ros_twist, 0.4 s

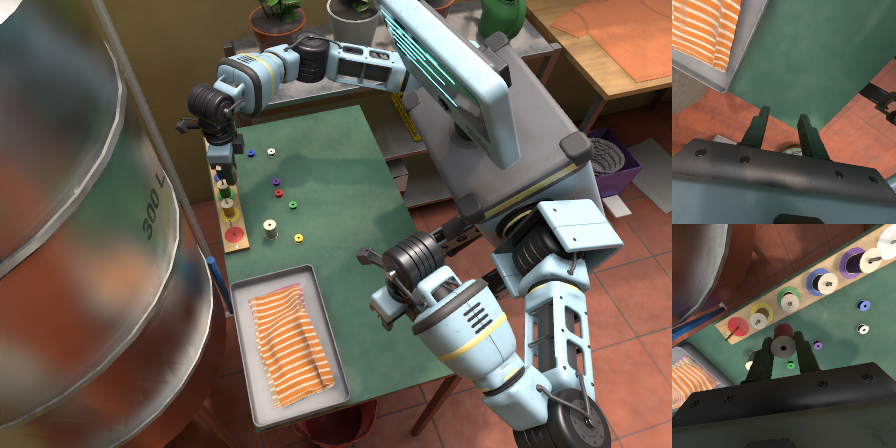R 630 -196 128, -1 0 -100, -25 -97 1, 29. L 380 272 164, 0 0 -100, -93 -36 0, 40. Base. Camera 588 579 983, -15 -54 -82, -96 27 0

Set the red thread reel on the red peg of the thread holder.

right_twist: {linear: {x: 0.037, y: 0.156, z: 0.000}, angular: {x: 0.00, y: 0.00, z: 0.00}}
right_gripper: {position: 0.026}
left_twist: {linear: {x: 0.000, y: 0.000, z: 0.000}, angular: {x: 0.00, y: 0.00, z: 0.00}}
left_gripper: {position: 0.040}
cmd_vel: {linear: {x: 0.000, y: 0.000}, angular: {z: 0.000}}
